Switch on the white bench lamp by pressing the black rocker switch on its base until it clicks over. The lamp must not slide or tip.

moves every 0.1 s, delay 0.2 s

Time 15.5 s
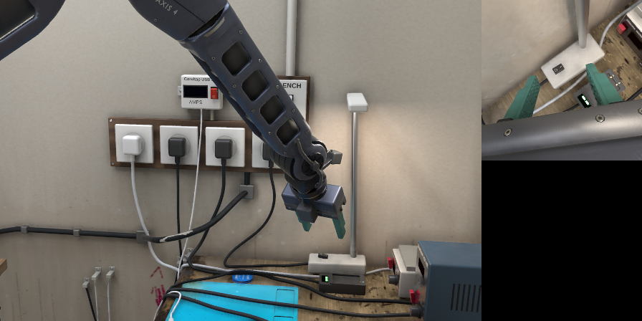C514 R544603508531582549584500446084e458476409

R496489492
hold
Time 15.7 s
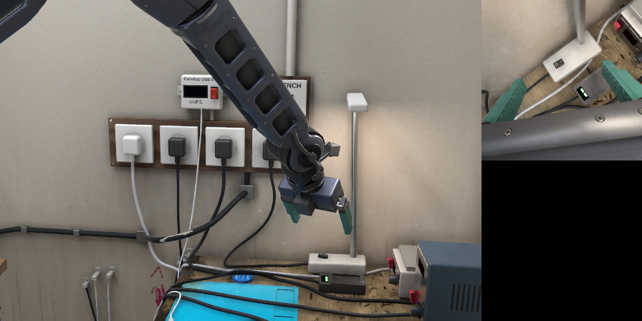C514 R543599505531582549585500447110e456473407

R498497499
hold
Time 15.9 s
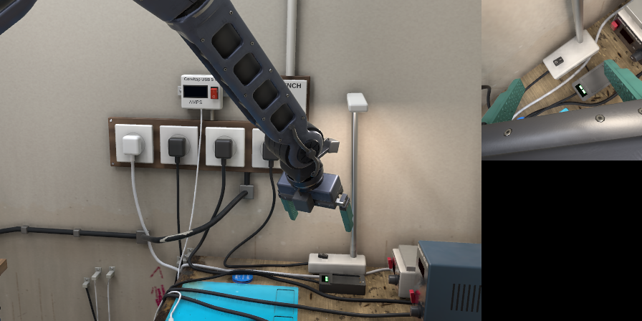C514 R542598504530582549585500447110e455473406

hold
hold
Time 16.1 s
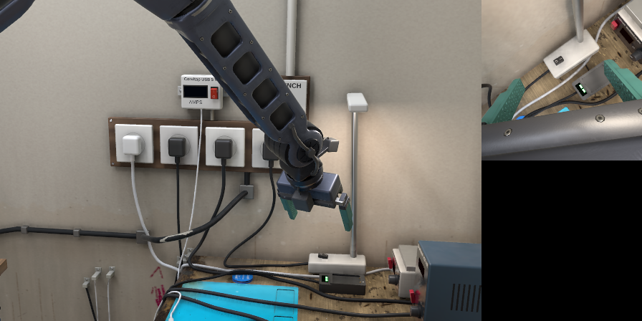C514 R542598505530582549585500447110e455472406

hold
hold
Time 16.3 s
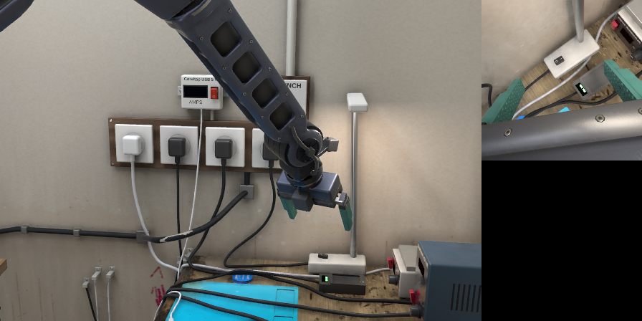C514 R542598505530582549585500447110e455472406

hold
hold
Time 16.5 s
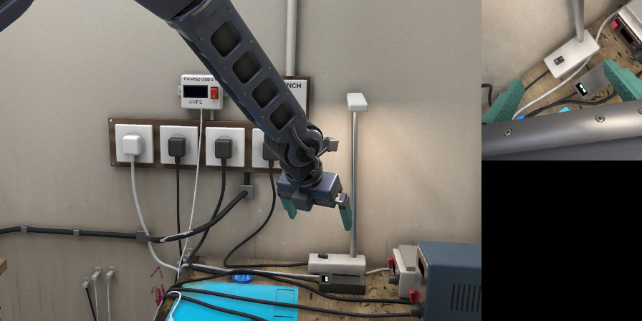C514 R542598505530582549585500447110e455472406

hold
hold
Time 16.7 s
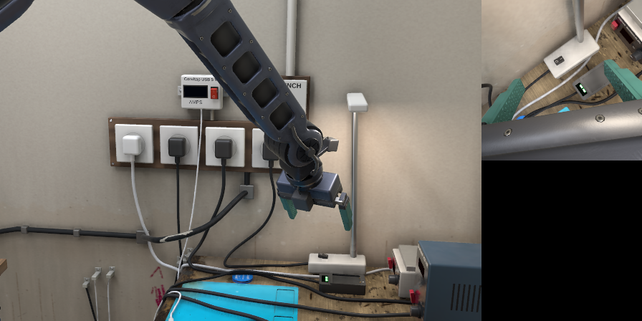C514 R542598505530582549585500447110e455472406

done
